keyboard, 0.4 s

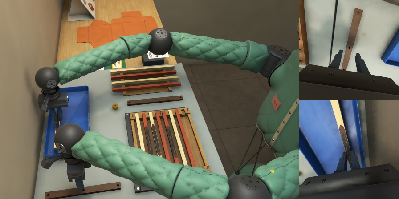R -382 930 927, 0 100 0, -99 0 -16, 13. L -227 890 595, 0 100 0, -16 0 99, 40. Camera 966, 0 67 75, 100 0 0

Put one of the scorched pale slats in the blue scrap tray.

R> d1 f10 s1 x6 L> d1 r1
